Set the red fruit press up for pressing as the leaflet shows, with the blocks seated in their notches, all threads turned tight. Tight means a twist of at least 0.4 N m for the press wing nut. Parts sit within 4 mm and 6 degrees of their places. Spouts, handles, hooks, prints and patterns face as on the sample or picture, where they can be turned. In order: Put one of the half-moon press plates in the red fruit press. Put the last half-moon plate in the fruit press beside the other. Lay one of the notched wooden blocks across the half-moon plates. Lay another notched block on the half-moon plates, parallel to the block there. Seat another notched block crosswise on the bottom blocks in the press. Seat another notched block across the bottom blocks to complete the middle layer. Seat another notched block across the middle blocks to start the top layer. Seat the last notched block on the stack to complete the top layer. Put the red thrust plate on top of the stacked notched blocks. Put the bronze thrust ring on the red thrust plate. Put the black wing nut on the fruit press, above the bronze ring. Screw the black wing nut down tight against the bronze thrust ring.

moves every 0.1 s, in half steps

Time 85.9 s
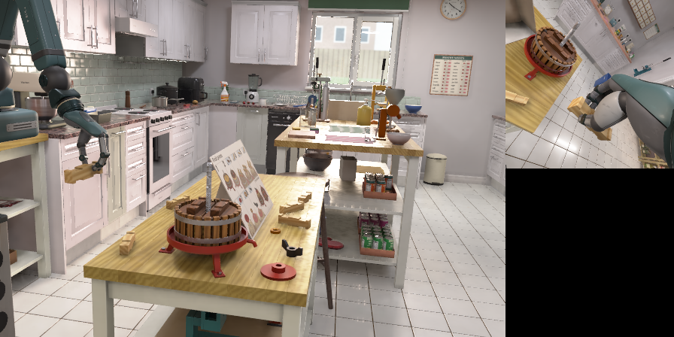C512 R400566535496599486595500469018t515531624i522564625m504564625e341434568

B497500504
B495500511
B489500517
R498500494 B485500523
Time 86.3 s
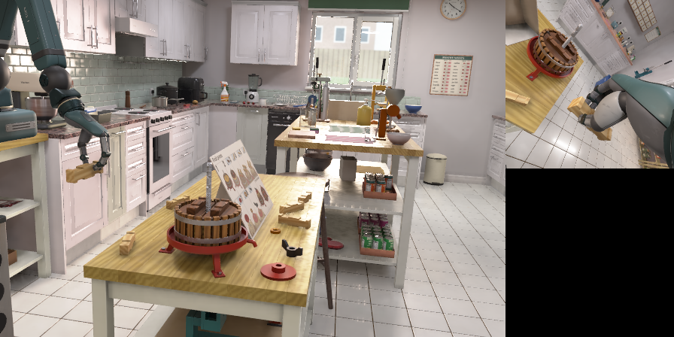C512 R400566536496599485596500472018t515531624i522564625m504564625e340434566

B481500529
B477499535
R500500500 B473499541
B469499545
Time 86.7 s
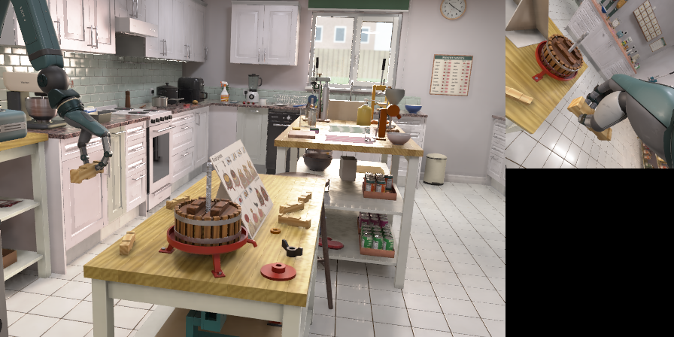C512 R401566537497599485598500481018t515531624i522564625m505564625e338434561

B466499550
B463498556
B460498561
R500500500 B457498564
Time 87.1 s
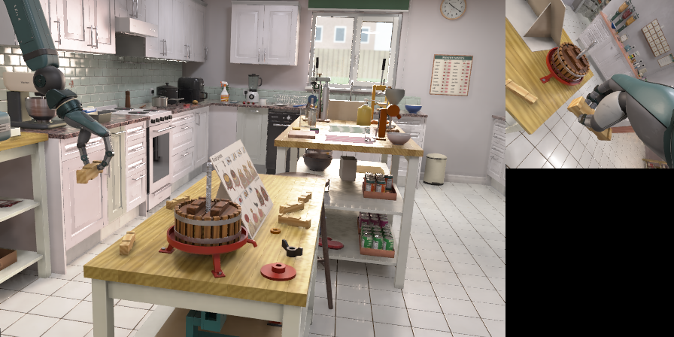C512 R401566537500599485600500499018t515531624i522564625m504564625e336434551

B454497568
B452497573
B450496575
B448496578
